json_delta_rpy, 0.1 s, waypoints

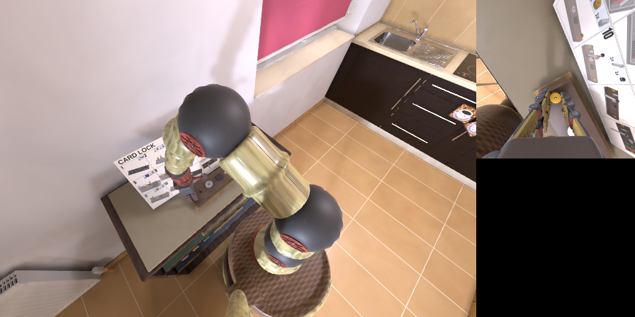R 420 195 75, 0 1 -100, 97 -24 0, 22. Base. Camera 37 159 905, 47 -27 -84, -49 -87 0

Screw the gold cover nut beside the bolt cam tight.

{"arm": {"position": {"x": -0.2, "y": 0.5, "z": 0.0}, "rotation": {"roll": -0.4, "pitch": 0.4, "yaw": -39.1}, "grip": 0.12}, "base": {"forward": -0.1, "left": 0.1, "turn_left": 0.0}}
